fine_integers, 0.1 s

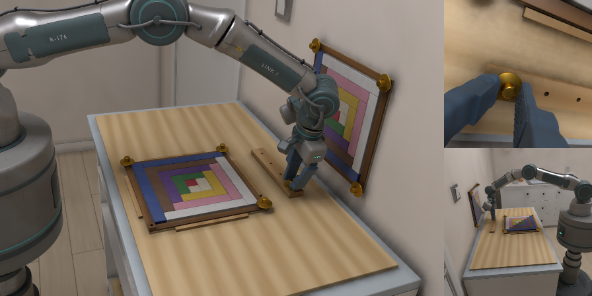R 719 -200 850, -1 24 -97, 0 97 24, 22. Base. Camera 171 -997 1446, 35 80 -49, 93 -37 6
71874,-19960,85027,25,-31119,-3809,2215,0,0,0

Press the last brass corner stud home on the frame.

71862,-20034,84264,17,-31132,-3800,2215,12,-8,-2
